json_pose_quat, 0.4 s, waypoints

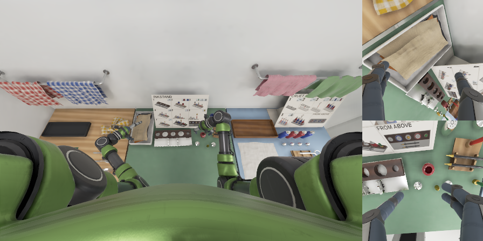R 414 -154 153, 0 0 -100, 0 -100 0, 76, tips 0 -47 146, 12 46 147, -12 46 147. L 440 339 127, 47 -32 -83, 64 -53 56, 126, tips 0 75 145, 12 -74 147, -12 -74 147. Base. Head 0 63. Camera 96 0 959, 46 0 -89, 0 -100 0
{"right": {"position": [0.414, -0.154, 0.153], "rotation": [0.001, 1.000, -0.001, 0.000], "gripper": 0.076, "thumb": [0.000, -0.047, 0.146], "index": [0.012, 0.046, 0.147], "middle": [-0.012, 0.046, 0.147]}, "left": {"position": [0.440, 0.339, 0.127], "rotation": [0.255, 0.861, 0.413, 0.149], "gripper": 0.126, "thumb": [0.000, 0.075, 0.145], "index": [0.012, -0.074, 0.147], "middle": [-0.012, -0.074, 0.147]}, "base": [0.000, 0.000, 0.000], "head": [0.002, 1.093]}

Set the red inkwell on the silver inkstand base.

{"right": {"gripper": 0.077, "thumb": [0.000, -0.048, 0.146], "middle": [-0.012, 0.047, 0.147]}, "left": {"position": [0.436, 0.360, 0.127], "rotation": [0.254, 0.862, 0.414, 0.148], "index": [0.012, -0.073, 0.146]}, "base": [0.003, -0.017, 0.000]}
